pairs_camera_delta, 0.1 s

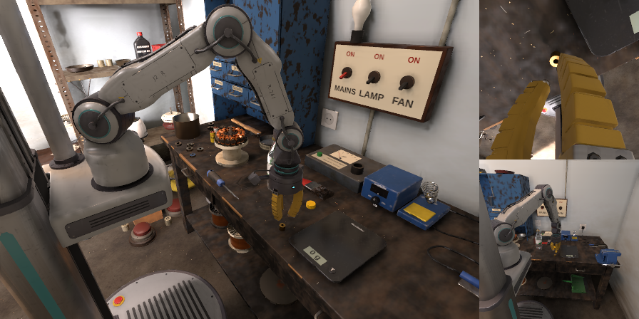R 127 155 744, 4 87 48, 28 46 -84, 23. Camera 566, -4 -87 -48

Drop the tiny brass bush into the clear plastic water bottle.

position x=+0 y=+3 z=+2 grip=-1
